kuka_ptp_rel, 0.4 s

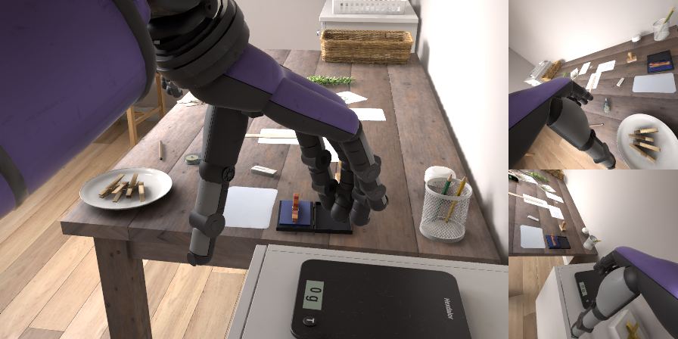R joints -6 73 28 121 69 -79 22, 620 -678 219, 0 0 -100, 100 -1 0, 168, tips 26 -18 216, 35 182 218, 7 174 219, -22 180 213, -49 180 181. L joints 88 16 -81 109 48 -99 86, 714 -24 196, 0 0 -100, -100 0 0, 168, tips 26 19 216, 37 -183 218, 7 -183 219, -22 -184 213, -49 -181 180. Torso joints 394. Camera 289 -1124 551, 51 75 -43, 82 -57 -1

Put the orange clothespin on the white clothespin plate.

R: GRIP(121.5)
R: SET_index({index_x -5.3, index_y -0.2, index_z -1.0})
R: SET_middle({middle_x 3.8, middle_y -72.9, middle_z -79.0})
R: SET_ring({ring_x 3.3, ring_y -95.8, ring_z -96.9})
R: SET_little({little_x 10.5, little_y -107.0, little_z -72.4})
